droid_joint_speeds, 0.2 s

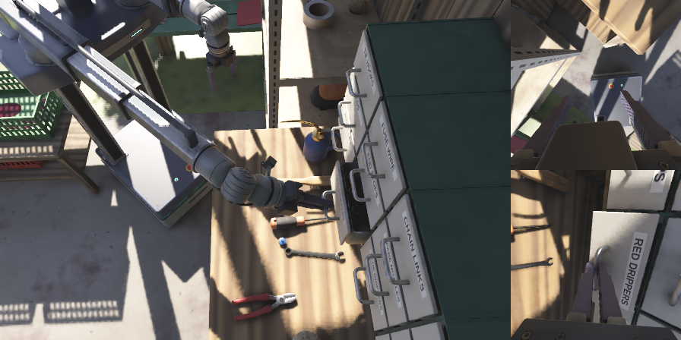R joints -2 191 220 46 -52 30, 1003 -1 1122, 59 59 -55, 38 39 84, 8. L joints 0 2 7 0 -90 0, 461 171 1015, 0 0 -100, 0 -100 0, 80. Torso joints 764. Camera 1127 -340 1928, -35 32 -88, 73 68 -3

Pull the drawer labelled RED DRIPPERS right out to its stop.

[0.19, -0.073, -0.074, 0.10, -0.14, -0.16, 1.00, 0.00, 0.000, 0.000, 0.00, 0.00, 0.00, 0.00, 0.000]
